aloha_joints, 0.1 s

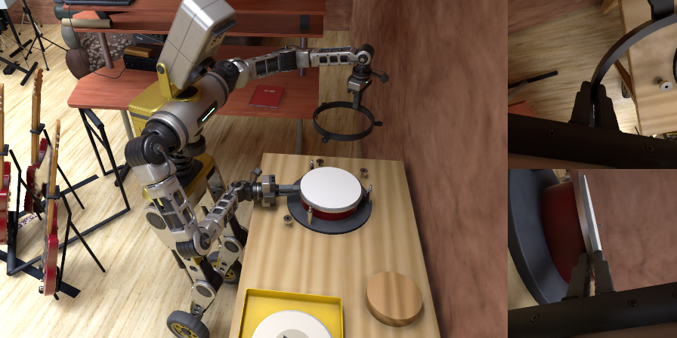R joints 29 13 -96 99 -66 -67 7, 369 104 68, 90 44 0, 0 0 100, 7. L joints 68 67 -53 68 -104 102 -16, 458 524 190, 0 0 -100, -22 -98 0, 7. Torso joints 448. Base. Camera 691 -867 1060, -34 67 -66, 91 42 -3
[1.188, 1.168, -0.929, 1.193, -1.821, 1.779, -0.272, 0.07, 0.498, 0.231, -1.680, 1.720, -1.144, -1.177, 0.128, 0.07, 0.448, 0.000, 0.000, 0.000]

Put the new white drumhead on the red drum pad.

[1.188, 1.167, -0.928, 1.188, -1.816, 1.781, -0.275, 0.00, 0.502, 0.229, -1.689, 1.711, -1.145, -1.181, 0.139, 0.17, 0.449, 0.000, 0.000, 0.000]
